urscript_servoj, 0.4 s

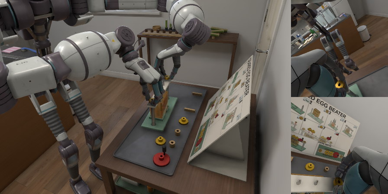R joints 97 22 -90 115 38 -95 96, 636 102 155, 5 1 -100, 99 -9 4, 19, tips 21 37 153, 34 78 154, 8 76 154. L joints 103 57 -93 99 121 -99 -116, 562 299 154, -4 -3 -100, 92 38 -5, 17, tips 22 -38 153, 34 -75 155, 8 -77 154. Torso joints 504. Base. Camera 1102 -403 605, -59 60 -54, 74 67 -6
servoj([1.6965, 0.3755, -1.5691, 2.0035, 0.6668, -1.6667, 1.6838]) # right
rq_move(214) # right
set_thumb([0.021, 0.037, 0.153]) # right
set_index([0.034, 0.078, 0.154]) # right
set_middle([0.008, 0.076, 0.154]) # right
servoj([1.7928, 0.9994, -1.6218, 1.7204, 2.1130, -1.7314, -2.0204]) # left
rq_move(218) # left
set_thumb([0.022, -0.038, 0.153]) # left
set_index([0.034, -0.075, 0.155]) # left
set_middle([0.008, -0.077, 0.154]) # left
set_torso([0.504])
set_base([0.000, 0.000, 0.0000])

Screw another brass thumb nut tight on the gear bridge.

servoj([1.6993, 0.3665, -1.5733, 1.9976, 0.6646, -1.6769, 1.6820]) # right
rq_move(205) # right
set_thumb([0.021, 0.035, 0.153]) # right
set_index([0.034, 0.081, 0.154]) # right
set_middle([0.008, 0.079, 0.154]) # right
servoj([1.7946, 0.9940, -1.6241, 1.7186, 2.1099, -1.7361, -2.0127]) # left
rq_move(209) # left
set_thumb([0.022, -0.035, 0.153]) # left
set_index([0.035, -0.078, 0.155]) # left
set_middle([0.008, -0.079, 0.154]) # left
set_base([0.000, 0.000, -0.0002])
